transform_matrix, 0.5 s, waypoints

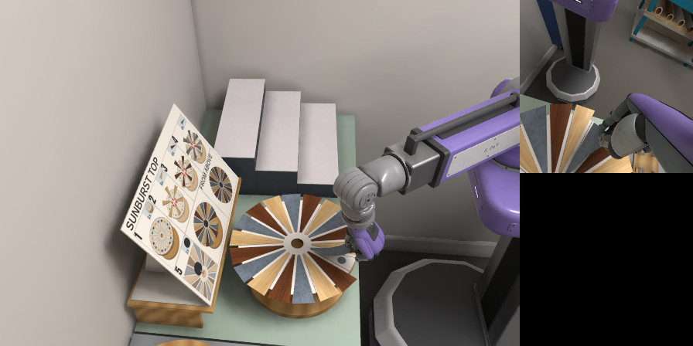R 457 295 203, 42 -26 -87, -85 23 -48, 0, tips 14 42 121, 23 54 121, 6 52 123, -8 29 64, -17 31 56. Base. Camera 544 1002 1109, 12 -71 -69, -99 -12 -4
matrix: -0.323 -0.846 0.424 0.457 -0.939 0.230 -0.256 0.295 0.119 -0.480 -0.869 0.203; gripper: 0.000; thumb: 0.014 0.042 0.121; index: 0.023 0.054 0.121; middle: 0.006 0.052 0.123; ring: -0.008 0.029 0.064; little: -0.017 0.031 0.056
base: 0.000 0.000 0.000

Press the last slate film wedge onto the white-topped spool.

matrix: -0.323 -0.847 0.422 0.444 -0.939 0.232 -0.254 0.299 0.117 -0.478 -0.871 0.164; thumb: 0.014 0.053 0.117; index: 0.022 0.048 0.119; middle: 0.005 0.045 0.119; ring: -0.009 0.029 0.062; little: -0.016 0.031 0.058
